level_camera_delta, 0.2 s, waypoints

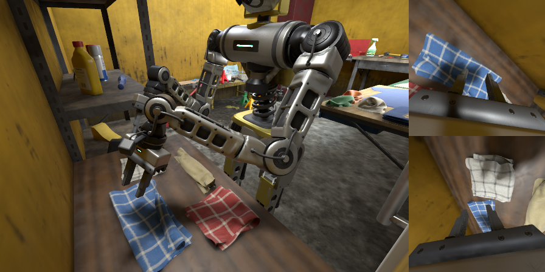R -225 298 611, -31 85 -43, 76 49 43, 41. L -182 329 369, -40 90 -18, -80 -25 55, 41. Base. Camera 1269, -1 46 89, 100 2 0

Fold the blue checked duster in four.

R500500500 L471515521492515494500
